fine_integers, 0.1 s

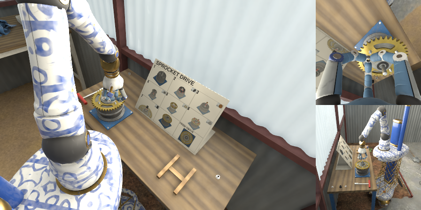R 422 6 147, 2 0 -100, 33 95 0, 12, tips 0 -14 132, 12 7 132, -12 7 132. Base. Camera -161 -244 756, 69 5 -72, 15 -99 7
42184,553,14660,5154,30747,10,1193,0,-1403,13198,1250,651,13202,-1210,657,13246,0,0,0

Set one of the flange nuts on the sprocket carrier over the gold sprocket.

42315,767,13168,5201,30835,63,0,0,-1195,13093,836,471,12926,-715,392,12922,5,9,0
